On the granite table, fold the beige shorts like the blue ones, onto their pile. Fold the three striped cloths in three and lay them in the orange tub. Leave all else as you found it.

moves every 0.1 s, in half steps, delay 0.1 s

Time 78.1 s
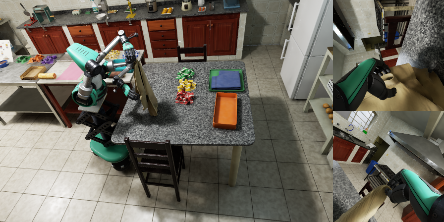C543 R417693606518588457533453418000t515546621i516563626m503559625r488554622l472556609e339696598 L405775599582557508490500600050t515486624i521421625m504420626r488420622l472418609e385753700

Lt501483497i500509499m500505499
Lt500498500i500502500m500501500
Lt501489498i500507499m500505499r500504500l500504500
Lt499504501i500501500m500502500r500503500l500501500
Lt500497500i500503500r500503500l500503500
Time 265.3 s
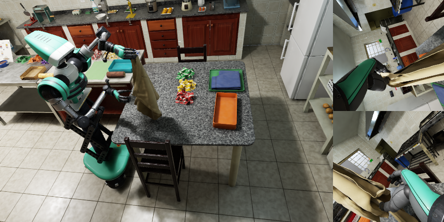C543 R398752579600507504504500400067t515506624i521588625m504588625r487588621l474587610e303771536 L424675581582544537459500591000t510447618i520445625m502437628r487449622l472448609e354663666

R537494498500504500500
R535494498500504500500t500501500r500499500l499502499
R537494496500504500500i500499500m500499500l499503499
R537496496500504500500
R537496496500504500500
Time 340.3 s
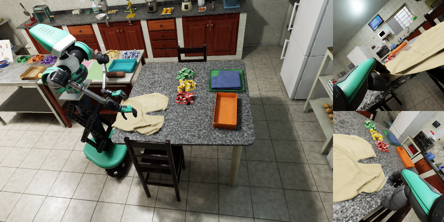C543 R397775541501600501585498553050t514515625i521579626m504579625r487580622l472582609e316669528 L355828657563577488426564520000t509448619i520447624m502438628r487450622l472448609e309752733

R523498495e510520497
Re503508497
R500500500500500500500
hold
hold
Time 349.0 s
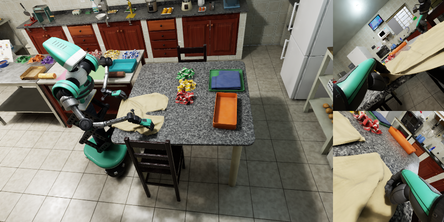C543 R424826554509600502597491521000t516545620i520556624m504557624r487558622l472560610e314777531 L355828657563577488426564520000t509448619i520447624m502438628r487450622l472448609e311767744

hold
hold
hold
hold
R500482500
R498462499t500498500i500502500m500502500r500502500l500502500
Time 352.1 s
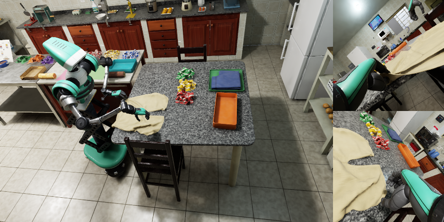C543 R417795551502600501588497547044t515517624i521576625m504576625r487576622l472579610e316766523 L355828657563577488426564520000t509448619i520447624m502438628r487450622l472448609e311767744

R520580509501518496500
R516582510501514496500
R514582509500512494500
R511578506500510494500
R508564503501508496500
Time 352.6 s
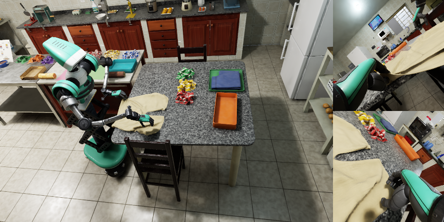C543 R422816554506600503594494534044t515517624i521576625m504576625r487576622l472579610e315773528 L355828657563577488426564520000t509448619i520447624m502438628r487450622l472448609e311767744

R506546502501506498500
R504524501501504498500
R501508503
hold
hold
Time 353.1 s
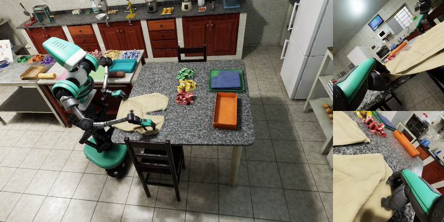C543 R424826554508600503595492529044t515517624i521576625m504576625r487576622l472579610e315776531 L355828657563577488426564520000t509448619i520447624m502438628r487450622l472448609e311767744

R498500499
R498502499
R500502500
R500502500
R500502500
R500504500
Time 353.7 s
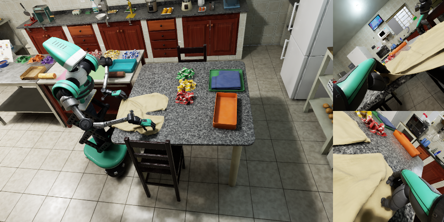C543 R424827554508600503595492529044t515517624i521576625m504576625r487576622l472579610e315777531 L355828657563577488426564520000t509448619i520447624m502438628r487450622l472448609e311767744

hold
R500502500
R500504500
hold
R501504496
R502504488t501500501
R502504482
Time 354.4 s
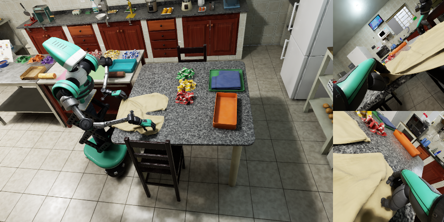C543 R424827554508600503595492529044t515517624i521576625m504576625r487576622l472579610e315777531 L355828657563577488426564520000t509448619i520447624m502438628r487450622l472448609e311767744

R504504478
R504504476
R504504476t498499500
R504504476t497499500
R506504477t497498500
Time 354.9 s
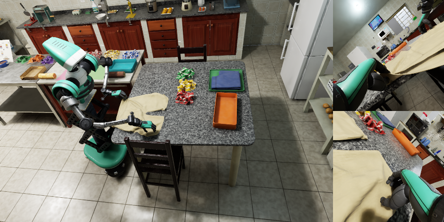C543 R425827549507600503595492529043t517518625i521576625m504576625r487576622l472579610e316776531 L355828657563577488426564520000t509448619i520447624m502438628r487450622l472448609e311767744

R506502477
R504502478
R502502482t498499499
hold
R501502496
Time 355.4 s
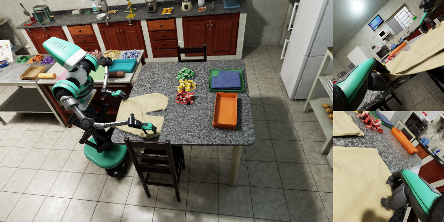C543 R426827544507600503595492529044t515517624i521576625m504576625r487576622l472579610e317775531 L355828657563577488426564520000t509448619i520447624m502438628r487450622l472448609e311767744

R501502498
hold
R501498498
R501482498t499500501
R500460500
R499434504499494502500t500500501
R495418507497490503500t501501500
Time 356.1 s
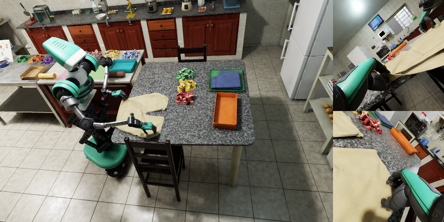C543 R426824544508600503595492529045t514517624i521576625m504576625r487576622l472579610e316774530 L355828657563577488426564520000t509448619i520447624m502438628r487450622l472448609e311767744

R489412513496486505500
R484414520497484508500
R481416525497484508500
R477418528497484508500
R476420532498486506500
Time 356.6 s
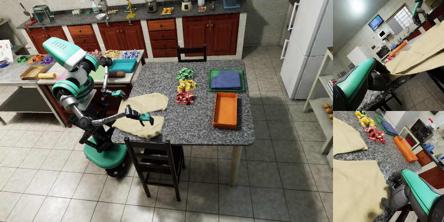C543 R423803548503600501591497540044t515518625i521576625m504576625r487576622l472579610e318767526 L355828657563577488426564520000t509448619i520447624m502438628r487450622l472448609e311767744

R476420532499486504500
R473422533499488502500
R473426533500490500500
R477442530500492500500
R483458524500494500500
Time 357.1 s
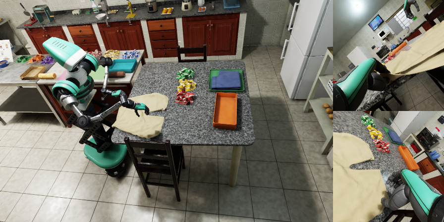C543 R417784555501600499587500550044t515518625i521576625m504576625r487576622l472579610e320762523 L355828657563577488426564520000t509448619i520447624m502438628r487450622l472448609e311767744

R492480512
R499494504502498501500
hold
hold
hold
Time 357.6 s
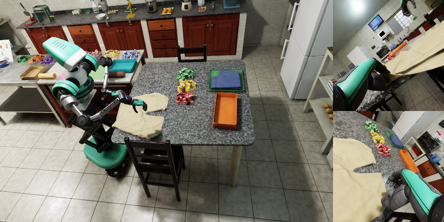C543 R414777559501600500585500553044t515518625i521576625m504576625r487576622l472579610e320761523 L355828657563577488426564520000t509448619i520447624m502438628r487450622l472448609e311767744

hold
L500500500 B500499502
L503500499500502500500 B500499503
L503500497 B499499505
L503498497500502500500 B499498505
L503498497500502500500 B499498507
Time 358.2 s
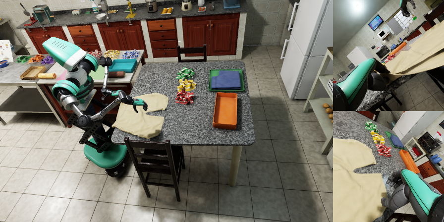C543 R415777560501600500584500554044t515518625i521576625m504576625r487576622l472579610e321761523 L355828657563577488426564520000t509448619i520447624m502438628r487450622l472448609e310767744

L506498496500504500500 B499497508
L508500496500504500500 B499497509
L508500496500504500500 B499496510
L506500494500504500500 B499497512
L508500494500504500500 B499496513
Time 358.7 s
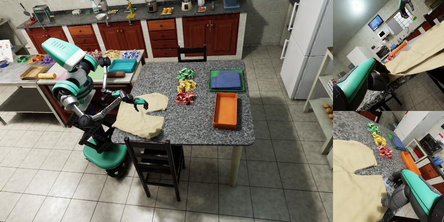C543 R416777563501600500582500557044t515518625i521576625m504576625r487576622l472579610e323761523 L355827657563577488426564520000t509448619i520447624m502438628r487450622l472448609e307766744

L508500494500506500500 B498496514
L511500493500506500500 B498495514
L511498493500506500500 B498495516
L510498491500506500500 B499494517
L512500491500506500500 B498494518
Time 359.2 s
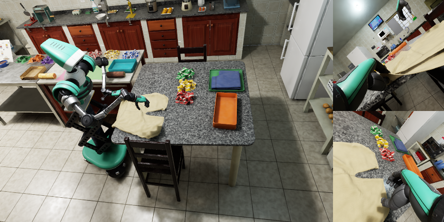C543 R418777568501600500579499561044t515518625i521576625m504576625r487576622l472579610e328761524 L355827657563577488426564520000t509448619i520447624m502438628r487450622l472448609e301766743

L513500492500508500500 B498494518
L513498492500508500500 B498494519
R497498501 L514498490500508500500 B498494520
L515500488500508500500 B497493521
L514500490500508500500 B497493522
